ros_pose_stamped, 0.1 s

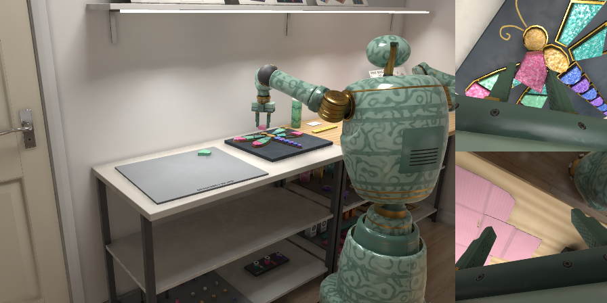R 398 -400 153, 0 0 -100, -87 49 0, 110. L 614 331 88, 0 0 -100, -61 -79 0, 44. Base. Camera -1272 1073 638, 91 -27 -32, -28 -96 0
right_pose: {position: {x: 0.3985, y: -0.4000, z: 0.1529}, orientation: {x: -0.505, y: 0.863, z: -0.001, w: 0.002}}
right_gripper: {position: 0.1100}
left_pose: {position: {x: 0.6142, y: 0.3315, z: 0.0880}, orientation: {x: 0.946, y: -0.323, z: -0.001, w: 0.001}}
left_gripper: {position: 0.0437}
base: {forward: 0.0000, left: 0.0000, turn_left: 0.000}

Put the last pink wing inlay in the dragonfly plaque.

right_pose: {position: {x: 0.3991, y: -0.4011, z: 0.1522}, orientation: {x: -0.505, y: 0.863, z: 0.000, w: 0.002}}
left_pose: {position: {x: 0.6148, y: 0.3303, z: 0.0881}, orientation: {x: 0.946, y: -0.323, z: -0.002, w: 0.000}}
left_gripper: {position: 0.0398}
base: {forward: 0.0101, left: -0.0101, turn_left: -0.030}
